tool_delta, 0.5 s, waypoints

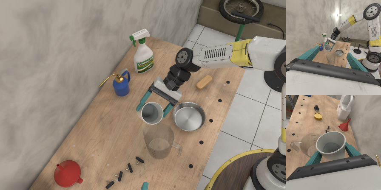R -32 906 467, -58 69 -44, -81 -46 36, 82. L 23 624 109, 9 39 92, 94 27 -20, 110. Camera 1112, -5 85 52, 100 6 0

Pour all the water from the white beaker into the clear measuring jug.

R505499503496492485492 L500500500500500500500
